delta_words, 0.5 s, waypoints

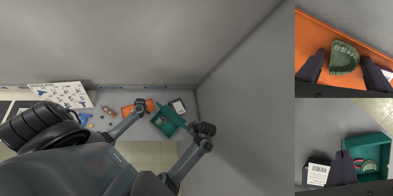R 302 767 45, -7 100 7, -68 0 -73, 2. L -55 934 230, 0 100 0, -81 0 -58, 71. Base. Camera 952, 0 94 35, 100 0 0

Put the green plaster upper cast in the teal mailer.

R right 0 tipaway 0 open 1 L down 1 cw 1 close 6 B500500500
